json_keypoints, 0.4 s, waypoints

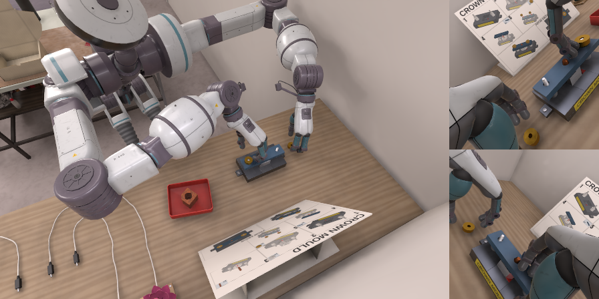R 621 201 87, 0 -1 -100, 98 21 0, 44, tips 21 25 154, 33 90 154, 9 90 154. L 674 392 45, -1 -1 -100, -85 53 0, 53, tips 21 -21 153, 34 -94 155, 9 -94 155. Base. Camera 945 -183 854, -42 34 -84, 61 79 2
{"right": {"points": [620.7, 201.8, 206.7, 589.2, 194.0, 86.7, 652.2, 207.8, 86.6], "thumb": [21.1, 25.4, 153.5], "index": [33.4, 90.1, 154.3], "middle": [9.4, 90.5, 154.4]}, "left": {"points": [675.4, 393.0, 164.8, 643.2, 411.0, 45.0, 704.9, 372.8, 44.7], "thumb": [21.3, -21.3, 153.1], "index": [33.6, -94.2, 154.8], "middle": [9.1, -94.5, 154.6]}, "base": [0.0, 0.0, 0.000]}

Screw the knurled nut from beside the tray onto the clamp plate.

{"right": {"points": [642.8, 169.8, 207.4, 611.7, 163.1, 87.3, 674.9, 177.0, 87.6], "thumb": [21.0, 24.7, 153.4], "index": [33.1, 90.0, 154.3], "middle": [8.8, 89.5, 154.6]}, "left": {"points": [674.9, 391.3, 165.9, 642.6, 409.6, 46.0, 704.7, 371.1, 45.7], "thumb": [21.3, -21.4, 153.1], "index": [33.6, -94.7, 154.7], "middle": [9.0, -94.9, 154.6]}, "base": [0.1, 0.0, 0.001]}
